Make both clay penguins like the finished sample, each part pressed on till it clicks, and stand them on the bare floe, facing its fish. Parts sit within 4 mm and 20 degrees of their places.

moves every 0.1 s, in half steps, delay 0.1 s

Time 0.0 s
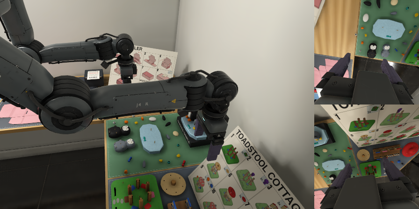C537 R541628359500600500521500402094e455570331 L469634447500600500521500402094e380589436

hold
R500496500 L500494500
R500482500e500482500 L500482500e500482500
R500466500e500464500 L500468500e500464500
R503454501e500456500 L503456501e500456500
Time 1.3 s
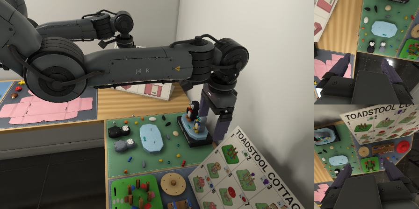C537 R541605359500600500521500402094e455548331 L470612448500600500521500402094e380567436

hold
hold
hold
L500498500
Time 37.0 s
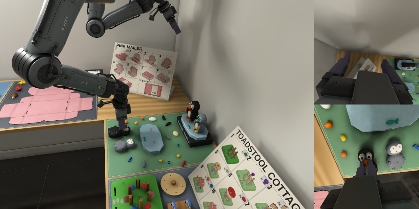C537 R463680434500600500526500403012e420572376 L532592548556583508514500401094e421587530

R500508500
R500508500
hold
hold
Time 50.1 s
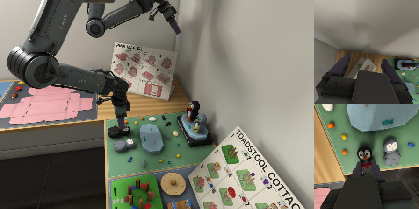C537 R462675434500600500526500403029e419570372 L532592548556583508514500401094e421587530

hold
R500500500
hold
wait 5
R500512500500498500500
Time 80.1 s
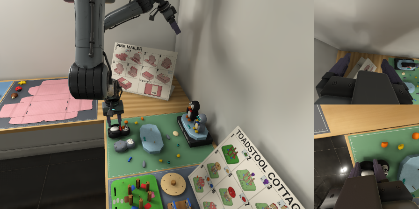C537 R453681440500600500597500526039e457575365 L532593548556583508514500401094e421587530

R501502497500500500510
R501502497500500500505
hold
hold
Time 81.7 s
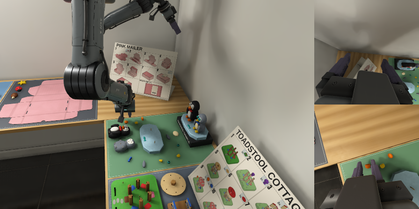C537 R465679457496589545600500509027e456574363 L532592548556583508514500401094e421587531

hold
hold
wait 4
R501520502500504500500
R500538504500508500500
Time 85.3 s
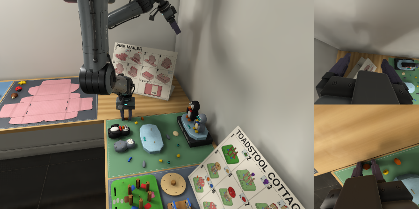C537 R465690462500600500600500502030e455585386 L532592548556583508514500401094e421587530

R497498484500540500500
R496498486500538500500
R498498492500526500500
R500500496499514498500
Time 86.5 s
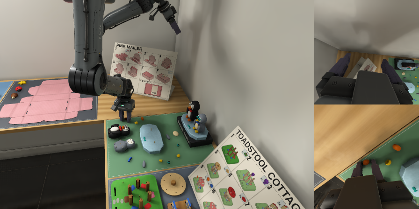C537 R464689458500600500598500480030e451584384 L532592548556583508514500401094e421587530

R500500500500482500500
R498502501500490500500
R501502502500496500500
hold
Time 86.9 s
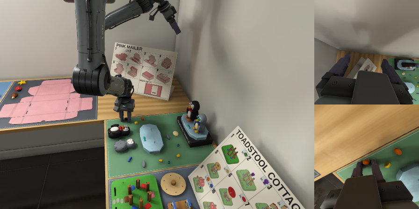C537 R464690458500600500599500489030e452584384 L532592548556583508514500401094e421587531

R500500500
R499500498500500500470
hold
hold
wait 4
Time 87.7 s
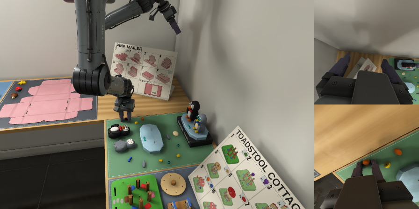C537 R464690458500600500599500489030e453584384 L532592548556583508514500401094e421587530

hold
hold
hold
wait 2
R500486500
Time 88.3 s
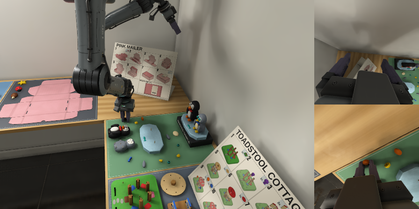C537 R464690458500600500599500489017e452584384 L532592548556583508514500401094e421587530

R499470498500502500500
R492446488500512500500
R485428474500528500500
R470442450500552500500
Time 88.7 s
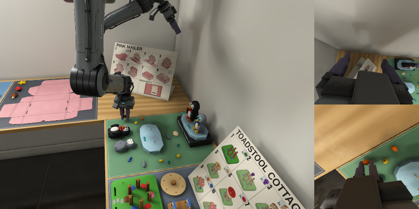C537 R463681457500600500598500482017e449581376 L532592548556583508514500401094e421587530

R458470429500574500500
R451488419500584500500
R453498418500586500500
R456502426500580500500
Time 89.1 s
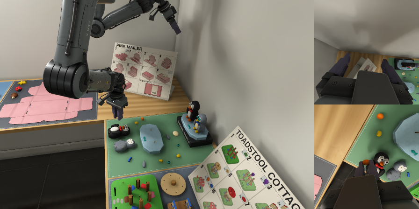C537 R454674441500600501573501432017e435572364 L532592548556583508514500401094e421587530

R460502433497572499500
R470504450497554499500e461468483
R482504466500536500500
R491504480500520500500
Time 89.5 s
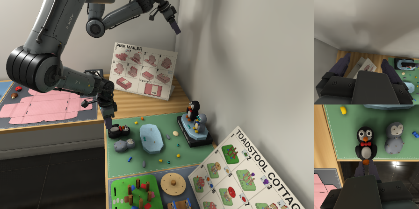C537 R447675428500600500533500406017e425564360 L532592548556583508514500401094e421587530

R493504490500510500500
R496504497500504500500
R500502500
hold
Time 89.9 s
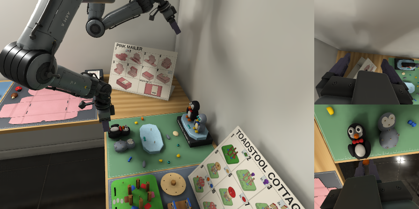C537 R446676426500600500526500403017e424563360 L532592548556583508514500401094e421587530

hold
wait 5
R502514499
R504524498
R502520499
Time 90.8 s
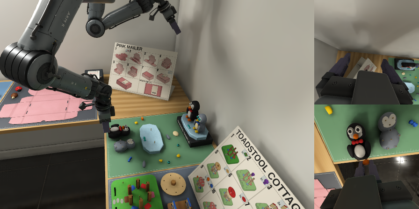C537 R446678426500600500526500404017e424564361 L532592548556583508514500401094e421587530

R502512499
R500508500
R500506500
R498506501
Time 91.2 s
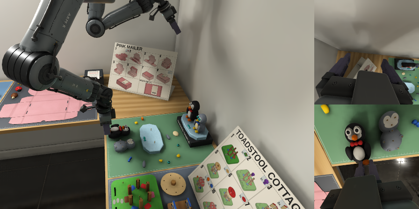C537 R446680426500600500526500403017e424565362 L532592548556583508514500401094e421587530

R500508500
hold
hold
hold
R500504500
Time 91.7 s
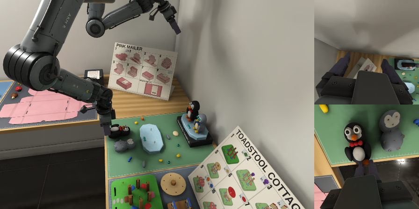C537 R446681426500600500526500403017e424566363 L532592548556583508514500401094e421587530

R500508500
R500510500
R500512500
hold
hold
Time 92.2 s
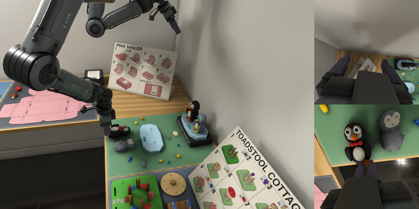C537 R446681426500600500526500403017e424566363 L532593548556583508514500401094e421587530

R500506500
R500502500500500500510
R500502500500500500506
hold
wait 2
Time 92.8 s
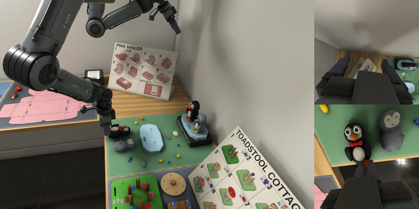C537 R446681426500600500526500403017e424566363 L532592548556583508514500401094e421587530

hold
hold
hold
R500498500
R500486500
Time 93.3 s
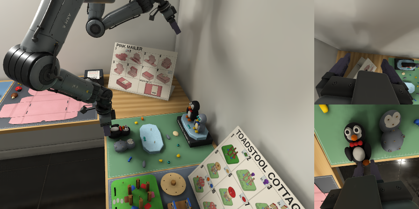C537 R446682426500600500526500403023e424566363 L532592548556583508514500401094e421587530

R504472505500504500500
R524462524500524500500
R553458546500548500500
R577472570500570500500
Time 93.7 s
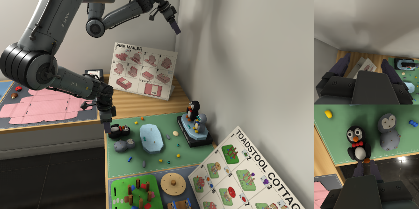C537 R450675429500600500513500401023e421566365 L532592548556583508514500401094e421587530

R590492584500586500500
R597500589500592500500
R596500587500590500500e521558620
R595506584500586500500e540550618
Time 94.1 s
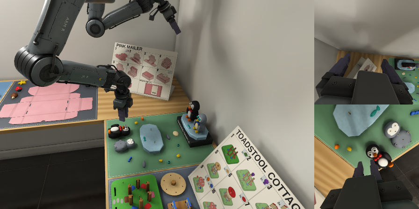C537 R470673448500600500450500413023e420578391 L532592548556583508514500401094e421587531

R587514576500580500500
R559526554500556500500
R531536528499530498500
R511530508499512498500
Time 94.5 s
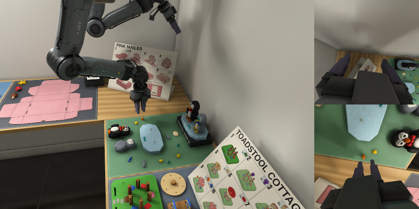C537 R485677462500600500414500449023e426583412 L532592548556583508514500401094e421587531

R502518504
R500508500500500500500
hold
hold
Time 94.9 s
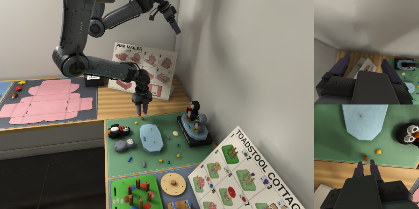C537 R486681463500600500412500452023e427584414 L532592548556583508514500401094e421587530

hold
R500500500
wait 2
R500520500
R500536500
R501534502
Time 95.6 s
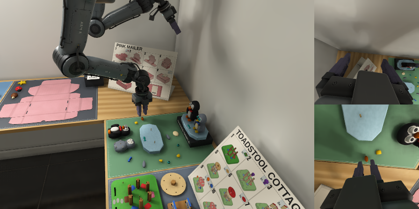C537 R486684463500600500413500451023e427584416 L532592548556583508514500401094e421587530

R500524500
R499514498
R500506500
hold
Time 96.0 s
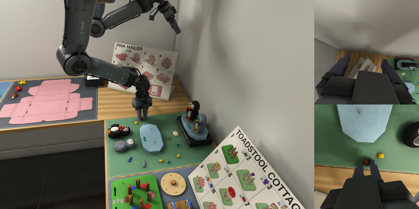C537 R486688463500600500413500451023e428584417 L532592548556583508514500401094e421587530

hold
R498500501500498500477
hold
R500500500500500500500
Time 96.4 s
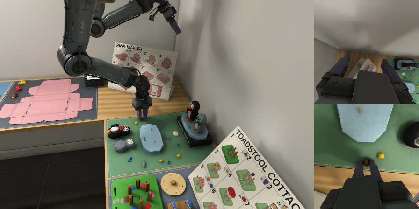C537 R486688463500600500413500451023e428584417 L532592548556583508514500401094e421587530

hold
hold
hold
hold
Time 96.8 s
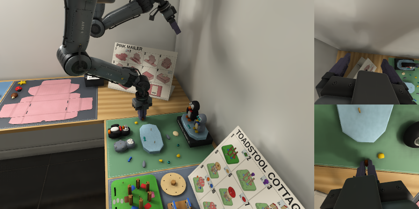C537 R486688463500600500413500451011e428584417 L532592548556583508514500401094e421587530

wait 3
R500488500
R497470499
R489444490500502500500
R475428479500506500500
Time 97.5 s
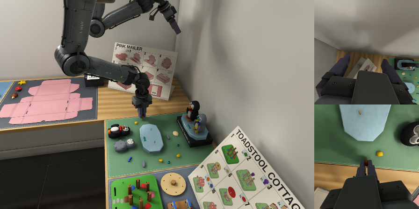C537 R485681462500600500413500451011e426583414 L532592548556583508514500401094e421587530

R442444457498510501500e448476441
R413470437498514501500e425460440
R399488426500518500500e407444453
R396498425500518500500e406434465
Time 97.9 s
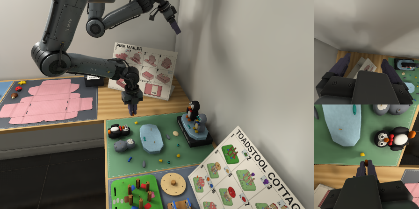C537 R469673450500600500408500461011e410574402 L532593548556583508514500401094e421587530

R405502430500518500500e418432472
R415502436500516500500e433436476
R435502451500512500500
R458504467500508500500
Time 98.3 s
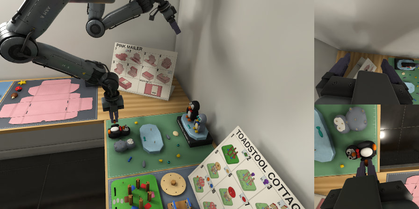C537 R452673437500600500404500471011e397563397 L532592548556583508514500401094e421587530

R479506483
R489506492
hold
hold
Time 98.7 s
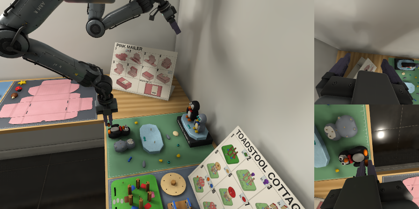C537 R447674433500600500404500474011e393559396 L532592548556583508514500401094e421587530

hold
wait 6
R498514501
R497524504
R499520503
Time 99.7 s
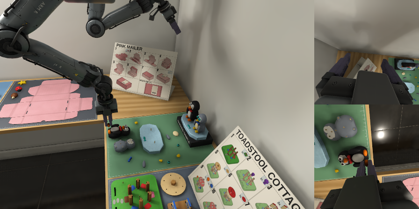C537 R447676433500600500404500474011e394560397 L532592548556583508514500401094e421587530

R500512500
R500508500
R500506500
hold
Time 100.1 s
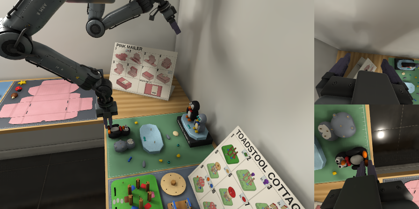C537 R447679434500600500404500474011e395561398 L532592548556583508514500401094e421587530

hold
R500500500
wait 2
R500500500500500500510
R500500500500500500505
hold
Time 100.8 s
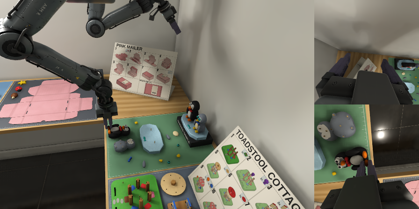C537 R447679434500600500404500474013e395561398 L532592548556583508514500401094e421587530

hold
R500496500
R500486500
R506484499
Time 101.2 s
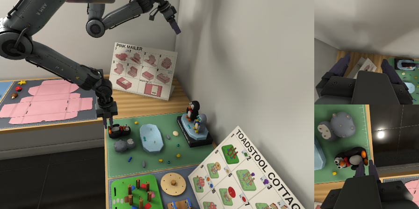C537 R447678434500600500404500474016e394560397 L532592548556583508514500401094e421587530

R519492498
R523502498
R513506499
R500510500
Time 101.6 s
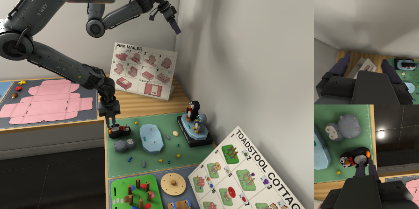C537 R450677433500600500404500474016e395561397 L532592548556583508514500401094e421587530

R498512501
R500516500
R502518499
R502520499
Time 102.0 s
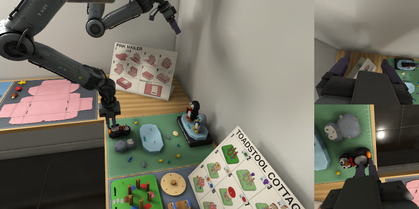C537 R450678433499600500404499474016e395562398 L532593548556583508514500401094e421587530

hold
hold
R502510499
R500498500e500498491
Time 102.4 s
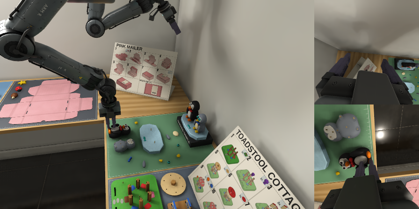C537 R450678433499600500404499474016e396562398 L532593548556583508514500401094e421587530

R500486500
R505476496499500498506
R534482478
R567494455499498498500
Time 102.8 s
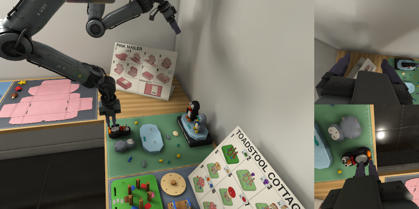C537 R453674431499600500404499474016e395561396 L532592548556583508514500401094e421587530

R593500439502496499500
R603500432500494500500
R606500430500494500500
R606500430500496500500
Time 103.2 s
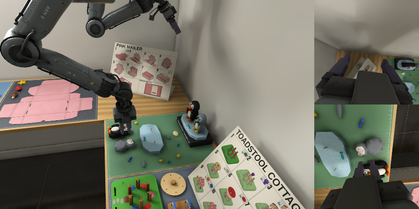C537 R475674417500600500405500470022e403569398 L532592548556583508514500401094e421587530

R605500431500496500500e561548527
R605500431500494500500e573552523
R606500430500494500500e583550521
R605502431500496500500e593546514
